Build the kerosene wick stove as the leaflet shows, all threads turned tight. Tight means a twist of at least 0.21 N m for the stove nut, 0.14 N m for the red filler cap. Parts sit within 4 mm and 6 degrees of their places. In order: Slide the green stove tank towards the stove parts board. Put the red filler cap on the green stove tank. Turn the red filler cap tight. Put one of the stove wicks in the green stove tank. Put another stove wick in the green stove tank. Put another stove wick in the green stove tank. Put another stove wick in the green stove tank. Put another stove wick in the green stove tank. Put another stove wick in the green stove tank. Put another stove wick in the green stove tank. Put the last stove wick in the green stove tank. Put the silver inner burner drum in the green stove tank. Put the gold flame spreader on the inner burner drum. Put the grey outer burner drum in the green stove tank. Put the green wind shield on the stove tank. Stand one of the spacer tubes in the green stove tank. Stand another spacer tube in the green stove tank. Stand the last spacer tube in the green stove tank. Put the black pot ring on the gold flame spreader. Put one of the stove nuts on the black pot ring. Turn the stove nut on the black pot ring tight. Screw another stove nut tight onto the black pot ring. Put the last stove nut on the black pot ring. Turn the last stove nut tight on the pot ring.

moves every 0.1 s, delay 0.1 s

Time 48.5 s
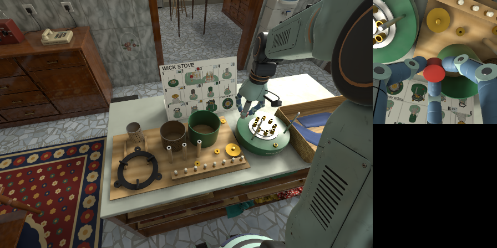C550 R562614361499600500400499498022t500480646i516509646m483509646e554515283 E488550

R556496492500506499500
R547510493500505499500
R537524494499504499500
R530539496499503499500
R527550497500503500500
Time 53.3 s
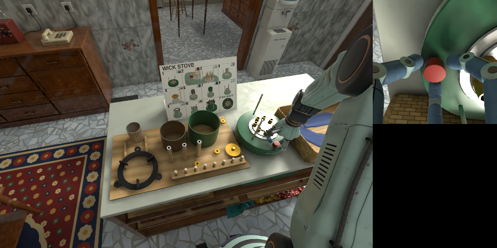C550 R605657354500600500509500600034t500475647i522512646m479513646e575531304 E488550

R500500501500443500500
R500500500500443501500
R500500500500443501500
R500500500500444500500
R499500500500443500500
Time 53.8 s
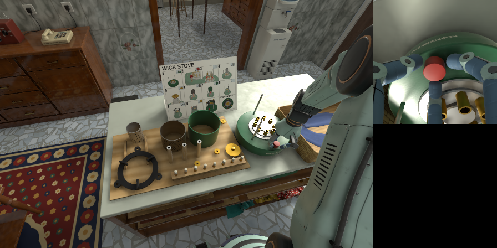C550 R605657355500600501412499547034t500475647i522513646m478513646e576531304 E488550

R499499500500443500500
R500499500500443500500
R500500500500443500500
R500500500500448500500t500506500i496498501m503498501
R500500500500467500500
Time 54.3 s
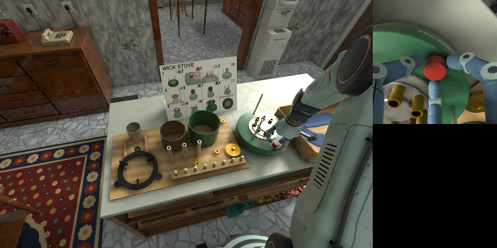C550 R605657355500600500416500446034t500475647i522513646m478513646e575531304 E488550

R500500500500488500500t500506500i496498500m504498500
Rt500506500i495497500m505497500
Rt500501499i499499499m505497499
Rt500500499
Rt500505498i495497497
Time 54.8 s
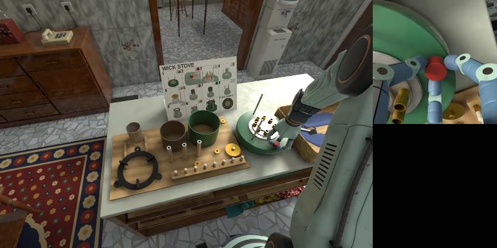C550 R605657355500600500428500431025t500480647i519511647m483510647e575531304 E488550

Rt500509497i490494496m506496497
Rt500511497i488493496m508495496
hold
Rm508495496
Rt500509496i490493495
hold
R500500500500504500500
R500500500500523500500
R500500500500544500500
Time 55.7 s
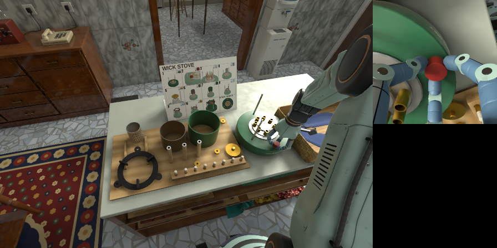C550 R605657355500600500424500436022t500482647i518510647m484510647e575531304 E488550

R500500500500554500500
R499499500500557500500t500510496i488493494m509494495
R499499500500557499500t500511495i487493493m511493494
R499500500500557499500t500512495i486492493m512493494
R499499500500556500500
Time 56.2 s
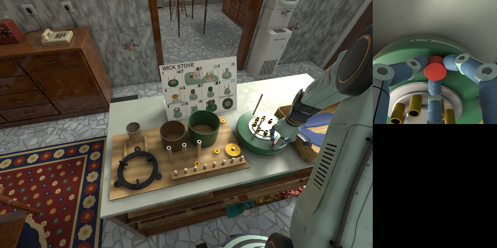C550 R605657355501600500405500531022t500481647i518510647m484509646e575531304 E488550

R499499500500556500500
R499499500500556500500
R499499500500557500500
R499499501500557499500
R499499501500556499500
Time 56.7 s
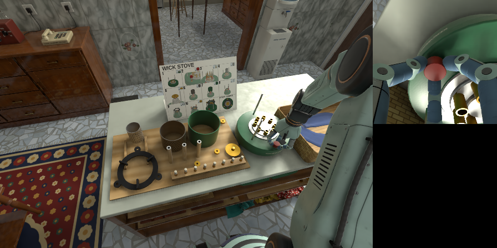C550 R605657354500600500470500595022t500481647i517510647m484509646e575531304 E488550

R499499501500557500500
R499499501500552500500t500509496i491494496m510495496
R499499501500533500500t500503499i497498499m503498499
R499499501500512500500t500499500i501500500m499500500
Rt500497500i503501500m498501500
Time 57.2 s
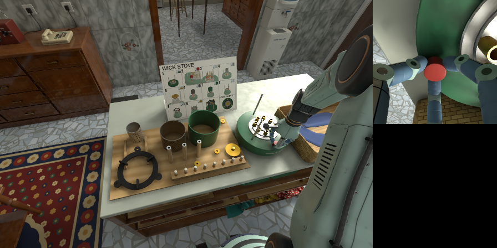C550 R605657354500600499557501582023t500481647i517510647m483509647e575531304 E488550

Rt500495500i505502500m496502500
Rt500493499i506503500m495504499
Rt500496499i503502500m496504499
Rm499502499
R500500500500496500500t500501500
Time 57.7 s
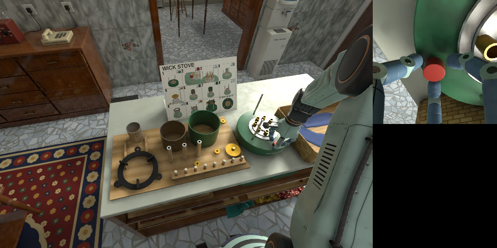C550 R605657355500600499558501581036t500473647i522513647m478512647e575531304 E488550

R500500500500477500500t500501500
R500500500500456500500
R500500500500446500500
R500500500500443501500
R500500500500443501500
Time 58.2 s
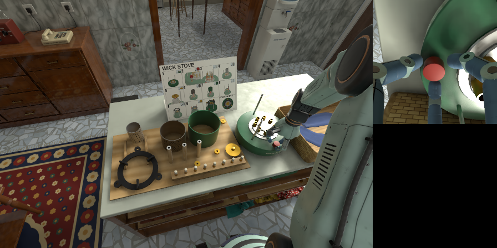C550 R605657355501600500507500600036t500474647i522513647m478513646e575531304 E488550

R500500500500442500500
R500500499500443500500
R500500499500443501500
R500500500500443501500
R500500500500443500500
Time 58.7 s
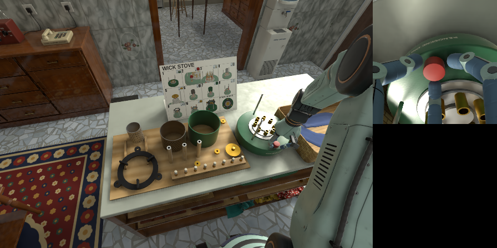C550 R605657354500600500411500545036t500474647i522513647m478513646e575531304 E488550

R500500500500444500500
R500500500500443500500
R500500500500444501500
R500500500500448501500t500506500i495497500m504498501
R500500500500467500500
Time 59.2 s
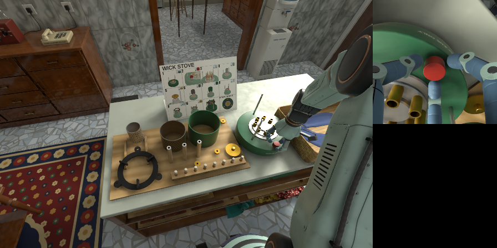C550 R605657354500600500417500444035t500474647i522513647m478513646e575531303 E488550

R500500500500488500500t500506500i495497500
Ri495497500m505497500
Rt500500499i499499499m505497499
Rt500500499m506497499
Rt500505498i495497497m504498498
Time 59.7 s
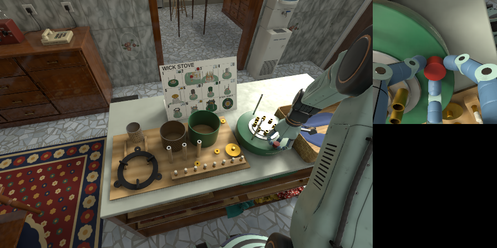C550 R605657354500600500429500429025t500478647i519511647m483510647e575531303 E488550

Rt500509497i490494496m507496496
Rt500510497i488493495m508495495
Rm509495496
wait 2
R500499500500523500500
R500500500500547500500
R500500500500556499500m509494495
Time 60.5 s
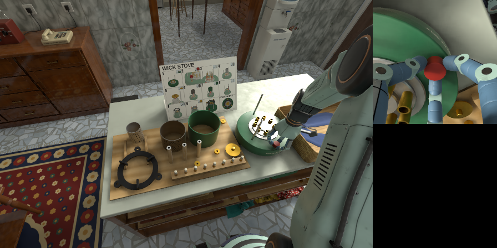C550 R605657354500600500410500457023t500480647i518510647m484510647e575531303 E488550

R499500500500556499500t500510496i487493494m510492494
R499500500500557500500i486492494m511491494
R500499500500557500500t500512495i485493493
R500500500500558500500
R499500500500557499500i486493493
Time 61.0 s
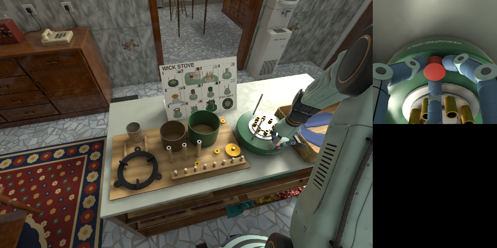C550 R605657354500600500413500549023t500480647i517509647m484510647e575531303 E488550

R499499500500557499500
R500500500500557500500
R500500500500556500500
R500499500500557500500
R499500500500557500500
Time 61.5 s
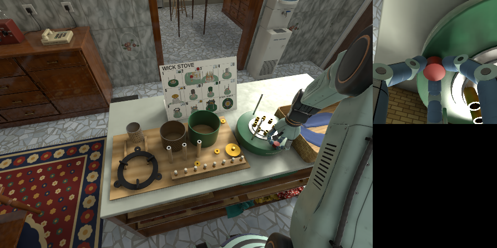C550 R605657355500600500500500600022t500480647i516509647m483509647e575531304 E488550

R499500500500554500500t500509496i490494495m510494495
R499499500500533500500t500503499i497498499m503498499
Rt500499500i501500500m499500500
R499500500500502500500t500496500i503501500m497501500
R500500500t500495500i505502500m496502500
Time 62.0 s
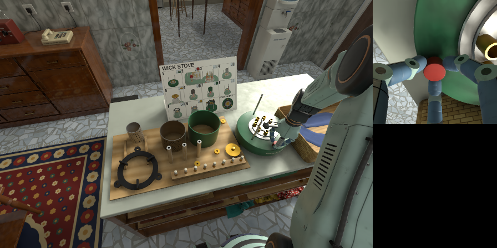C550 R605657355500600500559500581025t500479647i517510647m481511648e575531304 E488550

Rt500494499i506503499m496502499
Rt500497500i504502500
Ri502501500
R500500500500496500500m500501500
R500500500500476500500
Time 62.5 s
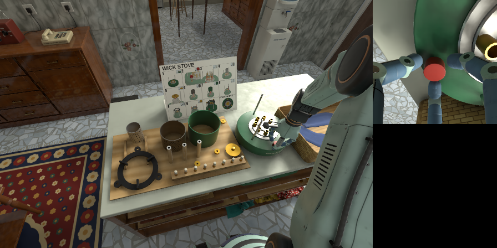C550 R605657355500600500558500581036t500474647i522513647m477513647e575531304 E488550

R500500500500455500500m501500500
R500500500500445500500
R499500500500444500500
R499500500500443501500
R500500500500443501500
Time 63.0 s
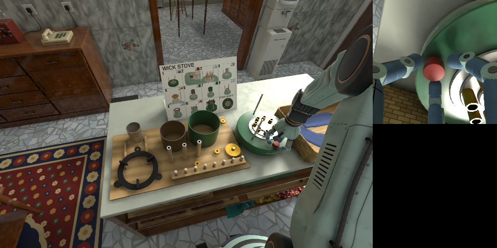C550 R605657354500600500475500597036t500474647i523513647m478513647e575531304 E488550

R501500500500443500500
R500500499500443500500
R500500500500444500500
R500500500500443500500
R500500500500443501500
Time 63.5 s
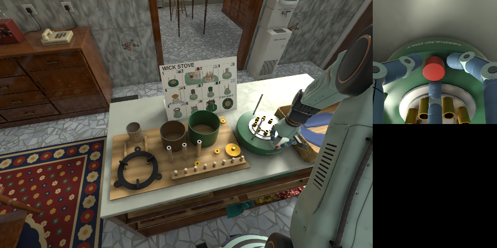C550 R605657354501600500403500525036t500474647i523513647m478513647e575531303 E488550

R500500500500444501500
R500500500500444500500
R500500500500447500500t500506500i495497500m504497500
R500500500500467500500
R500500500t500506500i495497500m504497500
